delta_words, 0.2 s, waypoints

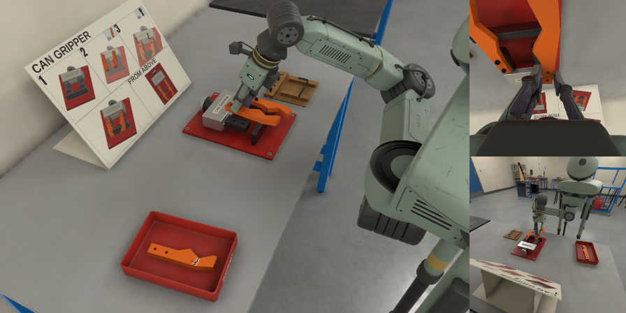R 2 586 771, -38 91 15, -51 -7 -86, 21. Base. Camera 712, -1 71 70, 100 2 0

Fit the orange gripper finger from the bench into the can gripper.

R right 10 down 28 away 10 tipaway 4 ccw 6 tipright 1 close 10 B500500500
